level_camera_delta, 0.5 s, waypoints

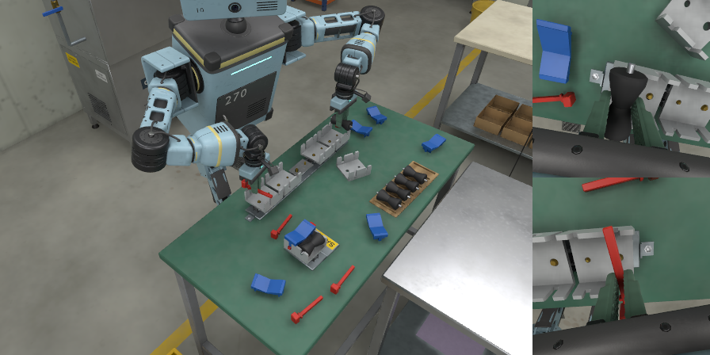R -61 1046 1035, 0 100 0, -53 0 -85, 9. L 263 1037 1378, 1 100 0, -66 1 -75, 27. Base. Camera 1150, -2 69 72, 100 3 0

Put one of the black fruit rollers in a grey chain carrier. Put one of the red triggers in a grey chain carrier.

R502505506500517500491 L489506506500500500494 B500500500
